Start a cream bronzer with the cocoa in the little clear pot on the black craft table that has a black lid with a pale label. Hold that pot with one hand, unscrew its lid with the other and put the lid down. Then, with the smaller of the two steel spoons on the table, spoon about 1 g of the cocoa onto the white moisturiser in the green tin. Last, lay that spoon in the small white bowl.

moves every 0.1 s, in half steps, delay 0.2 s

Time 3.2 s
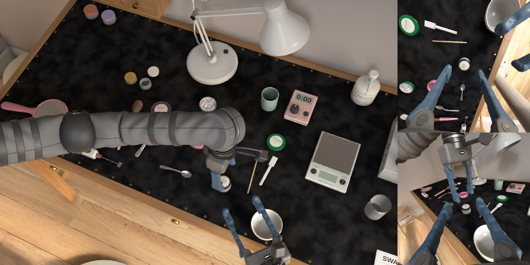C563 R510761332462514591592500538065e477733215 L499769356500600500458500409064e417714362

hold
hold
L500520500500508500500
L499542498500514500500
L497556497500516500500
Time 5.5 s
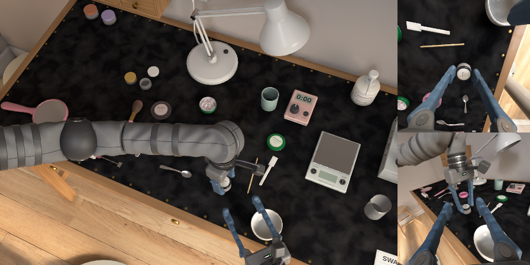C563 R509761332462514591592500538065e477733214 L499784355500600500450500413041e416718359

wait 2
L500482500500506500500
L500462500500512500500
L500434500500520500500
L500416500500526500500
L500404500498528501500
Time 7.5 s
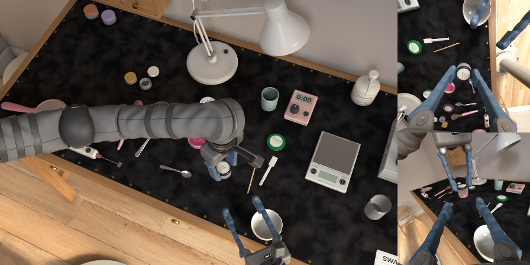C563 R509761332462514591592500538065e477734215 L499759355500600500429500429041e418711363

R460514594
R463512586
R470510569500502500500
R475508557
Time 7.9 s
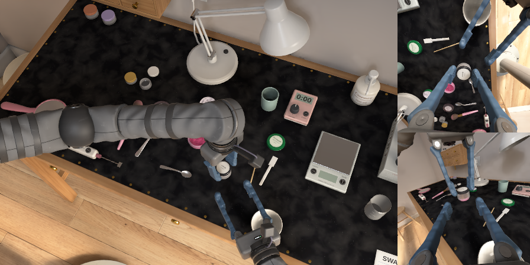C563 R503763346462514591592500539065e471740228 L499759355500600500429500429041e418711363

R482508546
R483506539
R487504530
R489504523
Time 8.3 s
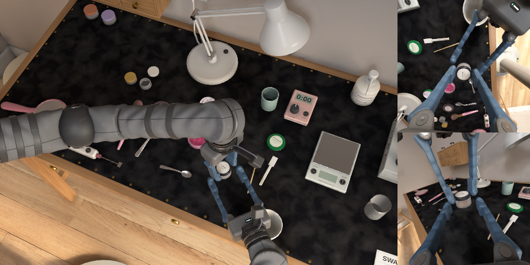C563 R500764355462514592592500538065e470741234 L499759355500600500429500429041e418711363

hold
R497502508
hold
R500500503500500500462
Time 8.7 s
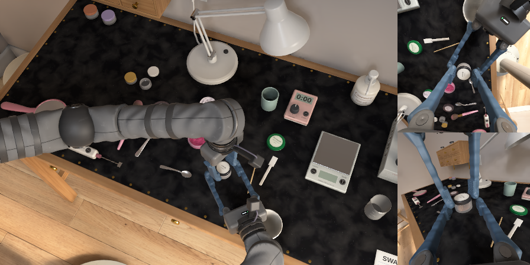C563 R498765358462514592593500538065e469741236 L499759355500600500429500429041e418711363

hold
hold
hold
hold
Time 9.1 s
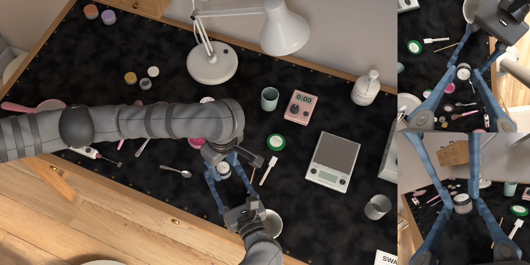C563 R498765359462514592593500538053e469741237 L499759355500600500429500429041e418711363

hold
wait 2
L500500500500488500500
L500500500500474500500
L500500500500450500500
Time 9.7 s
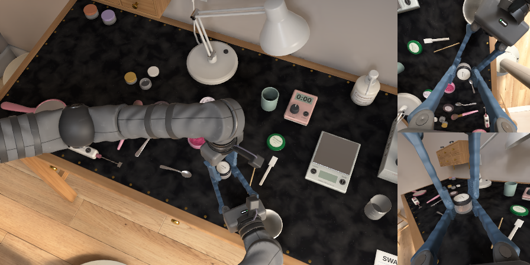C563 R498765359462514592593500538036e469741237 L499759355500600500429500429041e418711363

L501500502500426500500
L500500500500398500500
L500500500500378500500
L500500500500364500500
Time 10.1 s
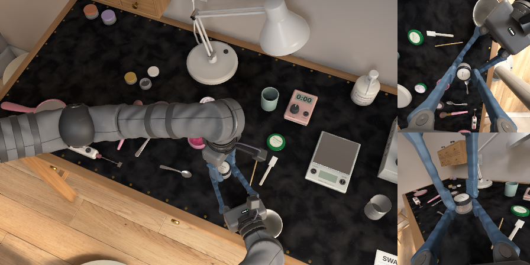C563 R498765359461514591592500539036e469741237 L499759355500600500449500414041e418710363

L500500500500358500500
L500500500500356500500
R500500500500502500500 L500500500500354500500
R500500500500506500500 L499500498500354500500
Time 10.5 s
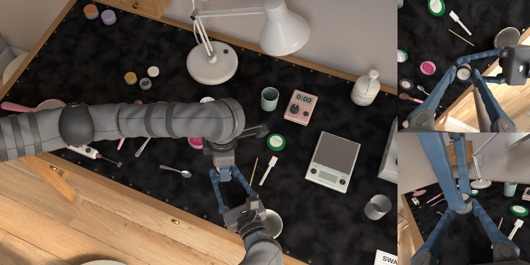C563 R498765359462514592593500538036e469741237 L500759355500600500517500401041e418710364

R500500500500508500500 L499500498500354500500
R501500502500512500500 L500500497500354500500
R501500502500514500500 L502500499500354500500
R503500503500516500500 L502500499500354500500
